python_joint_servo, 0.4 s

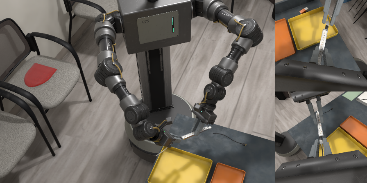R joints 98 10 -127 45 -22 63 -129, 696 -64 136, -12 68 -72, 93 34 17, 14. L joints 104 17 -121 85 -27 6 -89, 668 32 118, 33 -51 -79, -93 -33 -17, 16. Torso joints 734. Camera 1557 -285 1483, -66 6 -75, 20 97 -10
right.servo_j([1.702, 0.168, -2.222, 0.777, -0.379, 1.095, -2.259])
right.gripper.move(0.014)
left.servo_j([1.812, 0.298, -2.115, 1.477, -0.473, 0.107, -1.548])
left.gripper.move(0.016)
torso.move(0.734)

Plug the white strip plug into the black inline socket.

right.servo_j([1.712, 0.174, -2.229, 0.774, -0.381, 1.109, -2.260])
right.gripper.move(0.028)
left.servo_j([1.813, 0.302, -2.115, 1.481, -0.472, 0.106, -1.550])
left.gripper.move(0.000)
